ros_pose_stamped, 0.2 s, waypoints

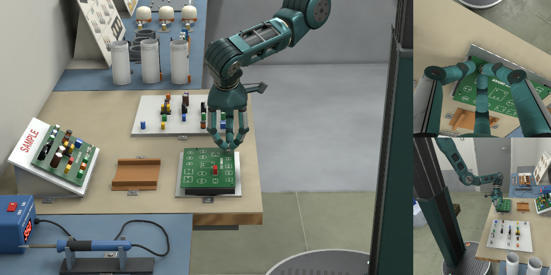R 314 210 37, -2 1 -100, -7 100 2, 11, tips 0 -21 152, 9 5 153, -9 5 154. Base. Camera 115 1656 749, 15 -89 -43, -99 -16 -2
pose: {position: {x: 0.3135, y: 0.2100, z: 0.0375}, orientation: {x: 0.037, y: -0.999, z: -0.007, w: 0.011}}
gripper: {position: 0.0112}
thumb: {thumb_x: 0.0000, thumb_y: -0.0206, thumb_z: 0.1525}
index: {index_x: 0.0088, index_y: 0.0051, index_z: 0.1533}
middle: {middle_x: -0.0095, middle_y: 0.0055, middle_z: 0.1538}
base: {forward: 0.0000, left: 0.0000, turn_left: 0.000}

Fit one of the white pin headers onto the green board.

pose: {position: {x: 0.3133, y: 0.2101, z: 0.0339}, orientation: {x: 0.036, y: -0.999, z: -0.007, w: 0.011}}
gripper: {position: 0.0000}
thumb: {thumb_x: 0.0000, thumb_y: -0.0210, thumb_z: 0.1525}
index: {index_x: 0.0022, index_y: 0.0013, index_z: 0.1496}
middle: {middle_x: -0.0034, middle_y: 0.0022, middle_z: 0.1505}
